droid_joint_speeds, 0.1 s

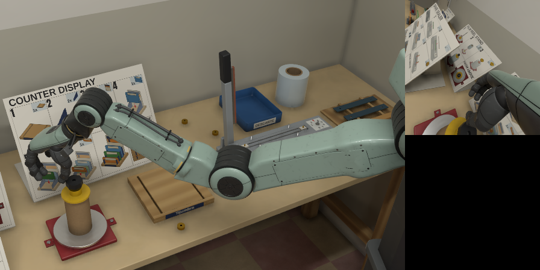R joints -75 57 60 -7 -81 10, 300 778 192, 0 0 -100, 45 90 0, 38, tips 15 35 146, 30 91 149, 8 92 150, -13 49 80. Torso joints 575. Camera -741 520 1101, 80 -8 -60, -7 -100 4

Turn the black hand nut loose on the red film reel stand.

[-0.01, -0.25, 0.51, -0.15, -0.28, 0.20, 0.58, 0.022, -0.025, 0.001, 0.000, 0.000, 0.000, 0.000, 0.000, 0.000, 0.000, 0.000, 0.000, 0.001]
